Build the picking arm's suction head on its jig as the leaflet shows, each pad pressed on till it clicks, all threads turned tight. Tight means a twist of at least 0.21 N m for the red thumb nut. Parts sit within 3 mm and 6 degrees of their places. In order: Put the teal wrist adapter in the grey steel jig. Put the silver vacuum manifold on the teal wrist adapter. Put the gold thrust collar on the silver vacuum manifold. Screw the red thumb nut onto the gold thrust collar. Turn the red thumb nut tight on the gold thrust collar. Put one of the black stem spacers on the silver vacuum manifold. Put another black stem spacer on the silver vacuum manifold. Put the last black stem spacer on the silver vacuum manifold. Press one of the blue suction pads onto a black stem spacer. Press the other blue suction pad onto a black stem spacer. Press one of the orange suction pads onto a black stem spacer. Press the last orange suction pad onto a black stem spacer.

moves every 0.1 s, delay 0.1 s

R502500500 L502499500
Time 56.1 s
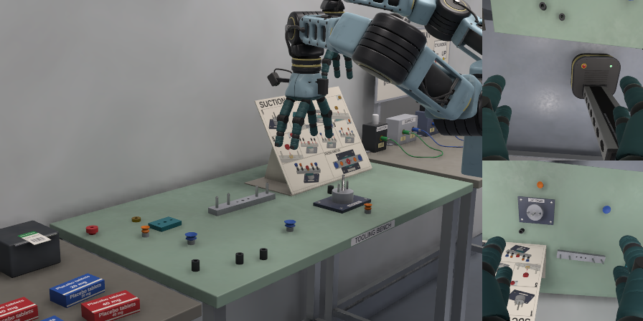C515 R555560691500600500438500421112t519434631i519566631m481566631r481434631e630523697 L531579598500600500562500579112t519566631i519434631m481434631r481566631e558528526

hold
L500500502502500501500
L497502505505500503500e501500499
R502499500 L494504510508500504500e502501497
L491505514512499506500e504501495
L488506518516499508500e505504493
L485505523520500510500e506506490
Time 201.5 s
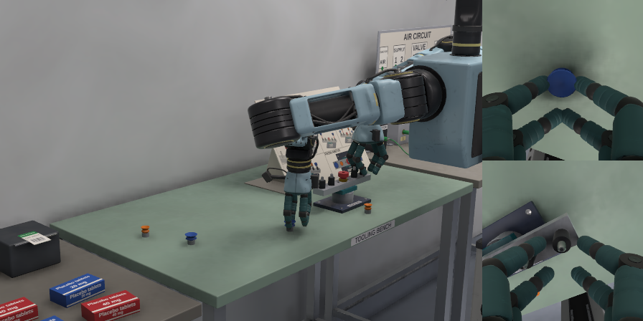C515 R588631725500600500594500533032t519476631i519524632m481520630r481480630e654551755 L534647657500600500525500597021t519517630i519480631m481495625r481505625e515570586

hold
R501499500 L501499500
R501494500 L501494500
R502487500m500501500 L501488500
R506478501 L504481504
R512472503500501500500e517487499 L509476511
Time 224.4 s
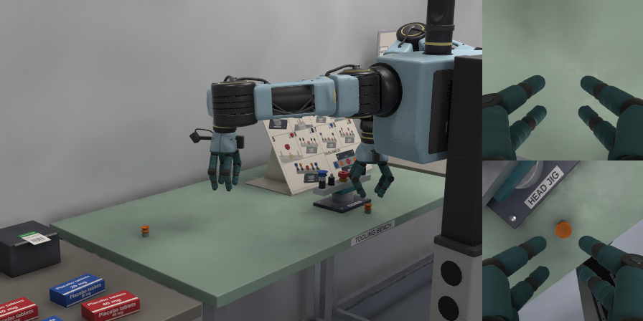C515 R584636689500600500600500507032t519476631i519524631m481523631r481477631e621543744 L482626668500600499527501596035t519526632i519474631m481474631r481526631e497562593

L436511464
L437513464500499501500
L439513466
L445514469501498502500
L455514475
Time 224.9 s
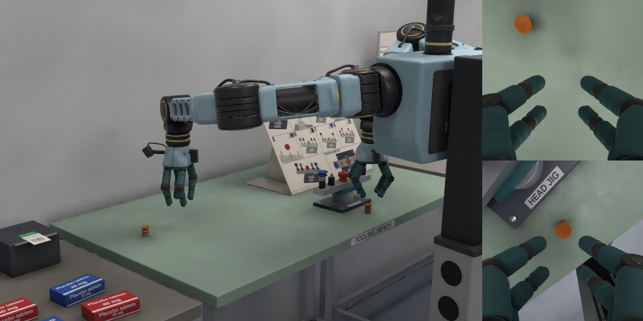C515 R584636689500600500600500507032t519476631i519524631m481523631r481477631e621543744 L456632653502600500525500597035t519526632i519474631m481474631r481526631e497563591

L468514481
L480511489
L491507495
hold
hold
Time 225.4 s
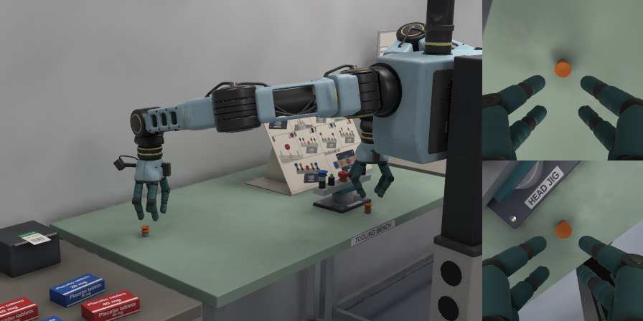C515 R584636689500600500600500507032t519476631i519524631m481523631r481477631e622543744 L444637646500600501524499597035t519526632i519474631m481474631r481526631e497564593

hold
L501499500500500500500
hold
hold
R502500500
hold
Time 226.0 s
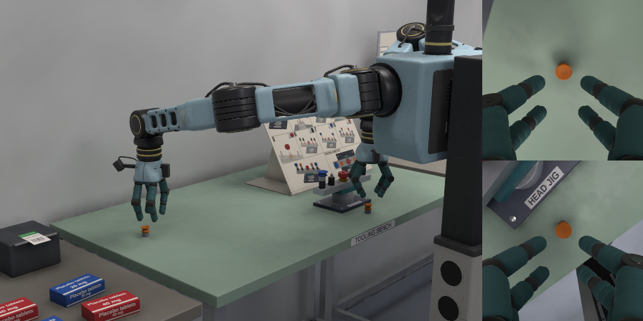C515 R584636689500600500600500507032t519476631i519524631m481523631r481477631e621543744 L444637647500600500524500597035t519526632i519474631m481474631r481526631e497564593

hold
R502508500
R503516499
R503523499500499501500
R503523499
R502520499
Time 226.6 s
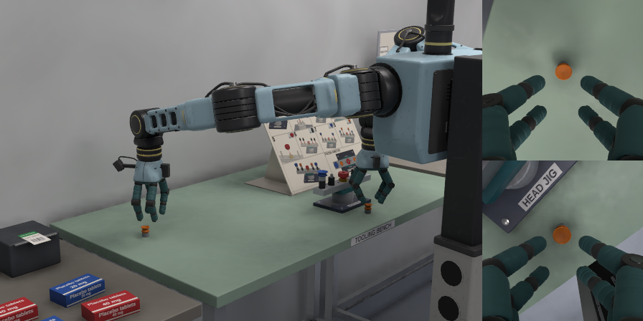C515 R584642689500600500600500507032t519476631i519524631m481523631r481477631e620547743 L444637647500600500524500597035t519526632i519474631m481474631r481526631e497564593

R502516500
R502510500
hold
hold
R501500499
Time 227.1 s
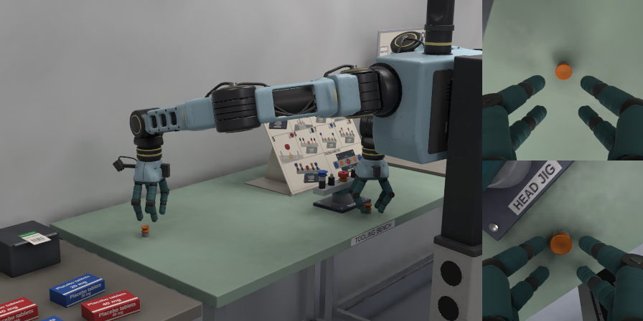C515 R585647689500600500600500507032t519476631i519524631m481523631r481477631e618550743 L444637647500600500524500597035t519526632i519474631m481474631r481526631e497564593

hold
hold
Rt500512499i500487499m500489500r500512500
Rt500513499
Rt500511500i500488500m500489500r500511500
Rt500507497i500487495m500489496r500511495
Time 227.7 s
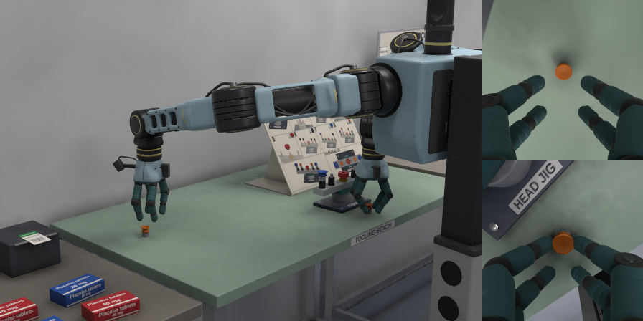C515 R584647689499600500600501507017t519485632i519517632m481514631r481487631e618550743 L444637647500600500524500597035t519526632i519474631m481474631r481526631e497564593

Rt500518490i500470483m500475486r500525485
Rt500526484i500460472m500468476r500533475
R501497500t500524486i500463475m500475482r500525482
R501491500t500526485i500460471m500473479r500527479
R501482503t500527484i500459469m500472478r500528478
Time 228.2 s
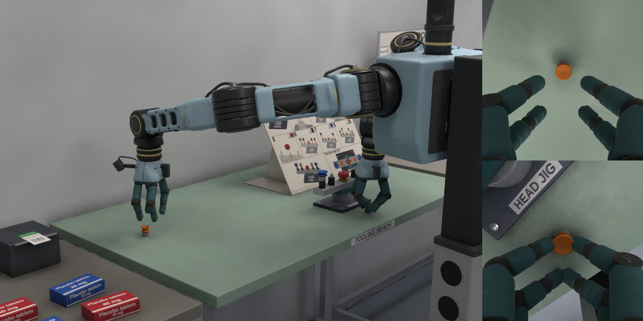C515 R584646689500600500600500507013t519486630i519515631m481505627r481496626e619549743 L444637647500600500524500597035t519526632i519474631m481474631r481526631e497564593

R500474508
R498466517500501500500
R496459527
R494453538500502500500
R493449545500502499500
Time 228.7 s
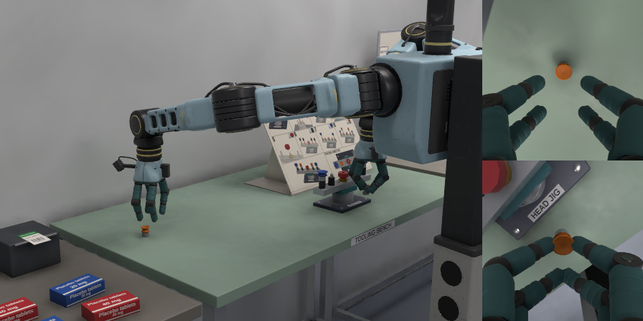C515 R583631697499600500600501506013t519486629i519515631m481505627r481496626e629541747 L444637647500600501524499597035t519526632i519474631m481474631r481526631e497564593

R492451548500503499500
R492456546
R493468540500502500500e524490502
R494483531
R496494521501501500500
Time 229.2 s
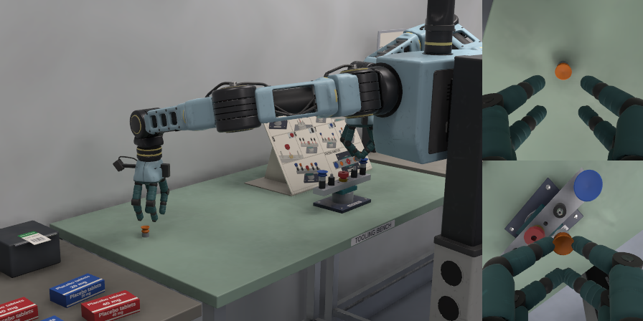C515 R579615715499600499600501503013t519486629i519515631m481505627r481496626e643535750 L444637647500600501524499597035t519526632i519474631m481474631r481526631e497564593

hold
R501500504
hold
R502500500
hold
R501501500i500458468 L502500499t500499500i500501500r500499500
R501507500500500498500 L502506500t500495498i500507498m500505499r500494498
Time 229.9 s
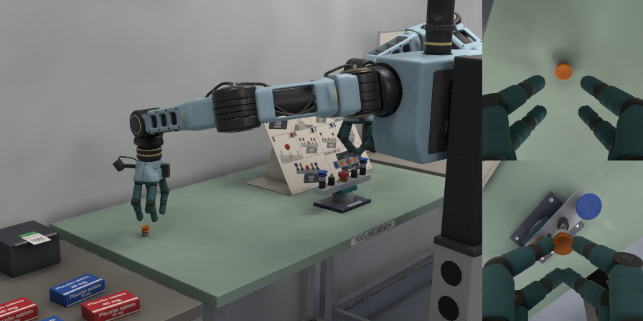C515 R578615718500600500600500503013t519486629i519515631m481505627r481496626e644535750 L444637647500600500524499597035t519526632i519474631m481474631r481526631e497564593

R501513500500500496500 L503513500t500498500i500502500m500502501r500498500e498500504
R501518500500500494500 L503519500t500496499i500506498m500506499r500494499
R501520500500500495500 L503520500t500501501i500498501m500500501r500501501
R501518500 L503518500t500501500
R502516500500500499500t500526486 L502514500
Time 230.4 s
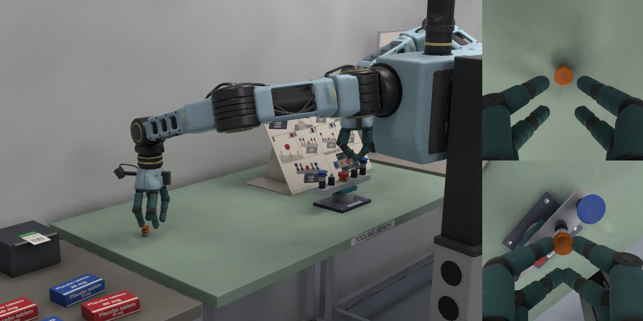C515 R578621718506600500600494503013t519486629i519515631m481505627r481496626e639539750 L444644647500600500524500597027t519522631i519478631m481478631r481522631e496565595

R502512499 L502508500i500499500m500499500
R502510500
R501508500
R501509500
R501509500
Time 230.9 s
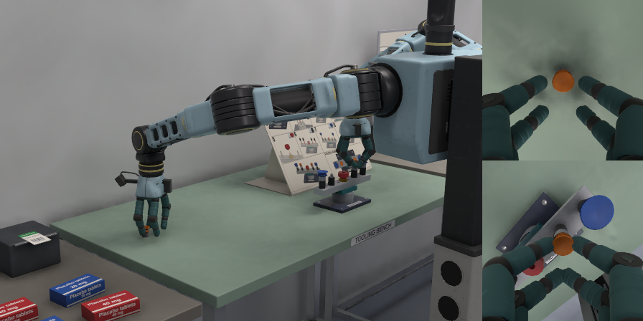C515 R578625718506600501600494503013t519486629i519515631m481505627r481496626e637540750 L445647646500600501524499597030t519524631i519477631m481477631r481523631e496565596

R501509500t500526485i500459470 L500499501499500500500
hold
L501499500
hold
hold
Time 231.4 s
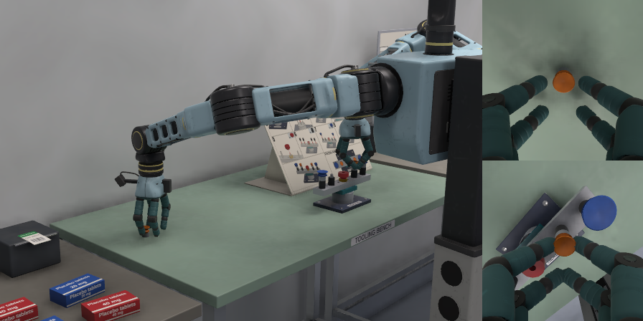C515 R578625718506600502600494503013t519488628i519516630m481505627r481496626e637540750 L445647646500600500524500597030t519524631i519477631m481477631r481523631e496565596

hold
hold
hold
L501499501
L502499503
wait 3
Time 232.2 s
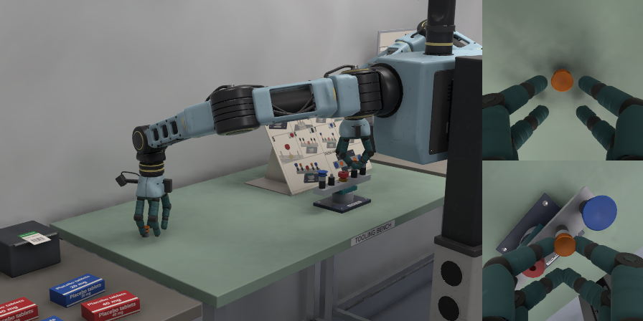C515 R578625718506600502600493503013t519488628i519516630m481505627r481496626e637540750 L445647647500600500524500597030t519524631i519477631m481477631r481523631e496565596

R502504500
R502500500
R502498500
R502497500
hold
hold
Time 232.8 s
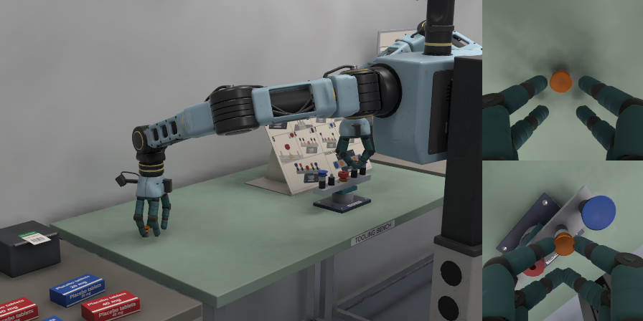C515 R578625718507600500600493503013t519487629i519516630m481505627r481496626e637540750 L445647647500600500524500597030t519524631i519477631m481477631r481523631e496565596

hold
L501499499
L500499498
hold
hold
hold
